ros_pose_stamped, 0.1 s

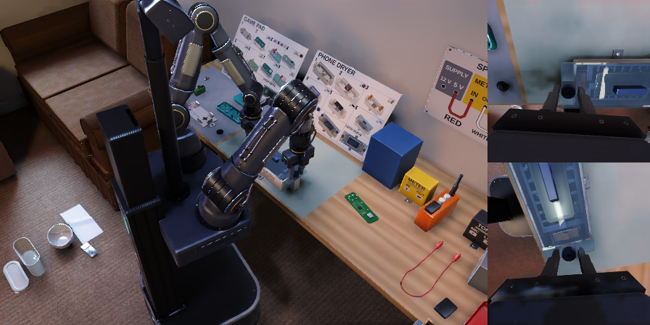R 392 -104 858, 0 0 -100, 100 5 0, 36. L 343 133 859, 0 0 -100, 11 -99 0, 35. Base. Camera -296 -962 2010, 34 62 -71, 88 -48 0
right_pose: {position: {x: 0.3920, y: -0.1036, z: 0.8585}, orientation: {x: -0.689, y: -0.724, z: 0.001, w: 0.001}}
right_gripper: {position: 0.0357}
left_pose: {position: {x: 0.3430, y: 0.1329, z: 0.8589}, orientation: {x: -0.999, y: -0.054, z: 0.001, w: 0.001}}
left_gripper: {position: 0.0348}
base: {forward: 0.0000, left: 0.0000, turn_left: 0.000}

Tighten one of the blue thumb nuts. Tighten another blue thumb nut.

right_pose: {position: {x: 0.3921, y: -0.1031, z: 0.8590}, orientation: {x: -0.490, y: -0.871, z: 0.001, w: 0.001}}
left_pose: {position: {x: 0.3430, y: 0.1334, z: 0.8594}, orientation: {x: -0.954, y: -0.301, z: 0.001, w: 0.001}}
